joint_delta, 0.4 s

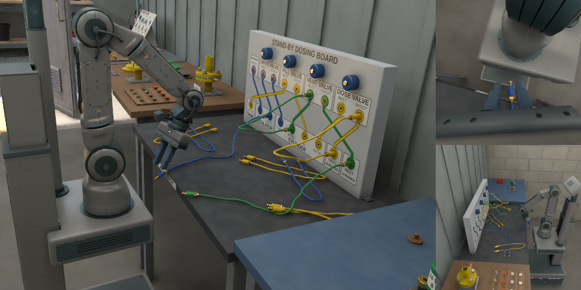R joints 9 -7 6 141 -2 72 158, 230 -19 45, -44 -2 -90, -31 94 13, 25. Torso joints 330. Base. Camera -189 -1175 604, 44 82 -37, 89 -46 4

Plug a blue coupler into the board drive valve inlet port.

R490541514511506453529500 B500500500
